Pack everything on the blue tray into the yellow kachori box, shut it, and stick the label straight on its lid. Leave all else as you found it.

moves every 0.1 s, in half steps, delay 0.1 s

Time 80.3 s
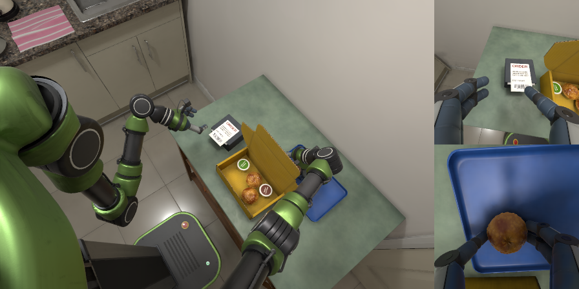C565 R586736333501600499562499422058t500463646i512539647m488537647e538659259 L484691367555571545563500422059t500539645i512463647m488462647e421692282

R503452487500502503500
R506436477500504503500
R513418459499508507500
R519406438500514510500t500502500
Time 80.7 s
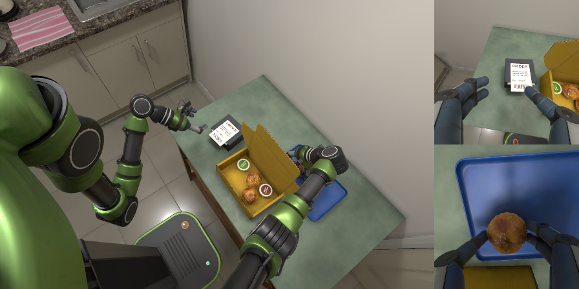C565 R587728331500600499561499421058t500463645i512538647m488537647e537662257 L484691367555571545563500422059t500539645i512463647m488462647e421692282

R528400417502518514500
R532404403500522516500
R537410394501524518500t500504500
R537416386499526520500
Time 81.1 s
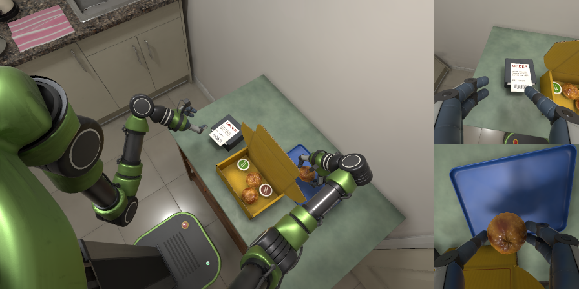C565 R591712318492600500552504415058t500462645i512538647m488537647e538667249 L484691367555571544563500422059t500539645i512463647m488462647e421692282

R534420381501526521500
R525422379501528518500
R511422378503532515500
R492424378503536513500
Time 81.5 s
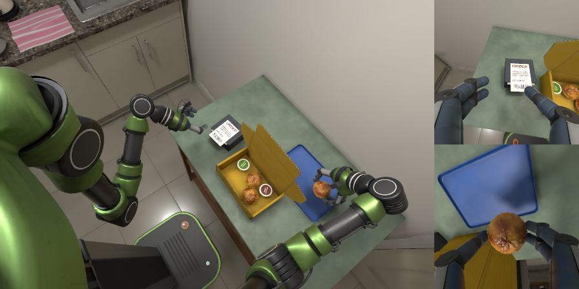C565 R597698299482598503537510408057t500463646i512538647m488537647e542669240 L484691367555571545563500422059t500539645i512463647m488462647e421692282

R464430382507540508500
R440438390507542503500
R410450405508542496500
R388460423509540492500
